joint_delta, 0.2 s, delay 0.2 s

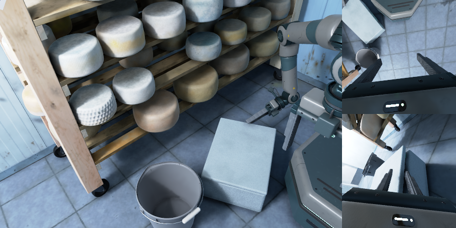R joints -54 51 -37 87 -94 -71 44, 82 -560 207, 86 -31 -40, -49 -29 -82, 46. L joints 109 7 -86 88 109 -96 83, 549 -68 754, 0 0 -100, 0 100 0, 128. Torso joints 310. Camera 1007 44 1271, -42 -60 -68, -78 62 -7

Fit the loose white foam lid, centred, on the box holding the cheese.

R451565479582567461437499 L499500500500500500500500
